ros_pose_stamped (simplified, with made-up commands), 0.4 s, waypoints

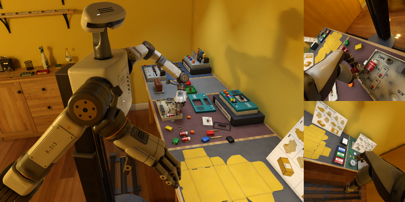R 326 -502 491, 0 0 -100, 100 0 0, 96, tips 15 -12 123, 21 106 124, 4 106 125, -13 107 122, -28 104 102. L 341 473 75, 0 0 -100, 10 99 0, 21, tips 15 -29 124, 24 -65 125, 6 -64 126, -10 -43 56, -22 -41 51. Base. Camera 408 -871 891, -16 86 -48, 99 16 -5
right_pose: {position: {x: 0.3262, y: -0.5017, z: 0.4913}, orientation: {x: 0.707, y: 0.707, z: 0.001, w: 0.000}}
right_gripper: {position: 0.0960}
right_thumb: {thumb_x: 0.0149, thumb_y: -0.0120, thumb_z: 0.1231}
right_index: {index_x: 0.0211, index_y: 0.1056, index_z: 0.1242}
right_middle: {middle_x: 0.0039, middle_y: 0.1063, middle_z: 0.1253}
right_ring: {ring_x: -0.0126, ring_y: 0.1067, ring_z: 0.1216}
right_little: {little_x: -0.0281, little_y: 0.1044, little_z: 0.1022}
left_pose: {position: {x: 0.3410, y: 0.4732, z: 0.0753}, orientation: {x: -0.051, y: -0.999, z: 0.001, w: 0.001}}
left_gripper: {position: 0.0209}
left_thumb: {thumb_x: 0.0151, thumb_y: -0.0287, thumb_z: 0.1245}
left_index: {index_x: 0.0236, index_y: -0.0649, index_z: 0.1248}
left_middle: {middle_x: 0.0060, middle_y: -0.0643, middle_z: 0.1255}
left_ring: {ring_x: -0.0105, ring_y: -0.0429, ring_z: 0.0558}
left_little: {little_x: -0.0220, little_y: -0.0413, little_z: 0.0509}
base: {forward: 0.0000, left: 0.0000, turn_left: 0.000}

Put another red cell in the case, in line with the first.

right_pose: {position: {x: 0.3262, y: -0.5020, z: 0.4912}, orientation: {x: 0.707, y: 0.707, z: 0.000, w: 0.000}}
left_pose: {position: {x: 0.3362, y: 0.4924, z: 0.0734}, orientation: {x: 0.140, y: -0.990, z: -0.001, w: -0.001}}
left_gripper: {position: 0.0067}
left_thumb: {thumb_x: 0.0161, thumb_y: -0.0405, thumb_z: 0.1215}
left_index: {index_x: 0.0225, index_y: -0.0605, index_z: 0.1244}
left_middle: {middle_x: 0.0055, middle_y: -0.0578, middle_z: 0.1228}
left_ring: {ring_x: -0.0107, ring_y: -0.0432, ring_z: 0.0557}
left_little: {little_x: -0.0215, little_y: -0.0413, little_z: 0.0508}
base: {forward: -0.0003, left: 0.0000, turn_left: -0.001}
